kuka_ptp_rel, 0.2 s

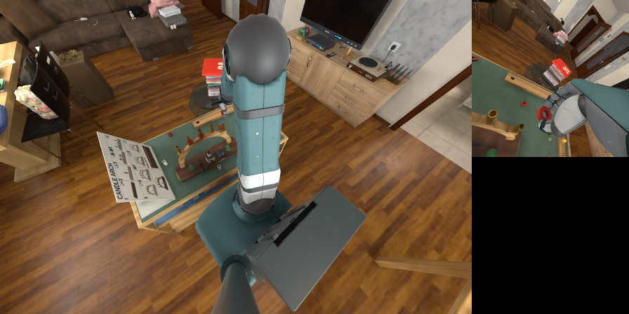R joints 27 15 126 3 0, 502 -209 1056, -1 1 -100, 89 -46 -1, 25, tips 15 27 124, 24 68 125, 6 65 125. Torso joints 715. Base. Camera -9 131 1650, 38 -31 -87, -63 -77 0

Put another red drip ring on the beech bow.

PTP_REL {A1 -0.01, A2 -0.55, A3 -0.10, A4 0.64, A5 0.01}
GRIP(9.4)
SET_torso({t1 -17.8})
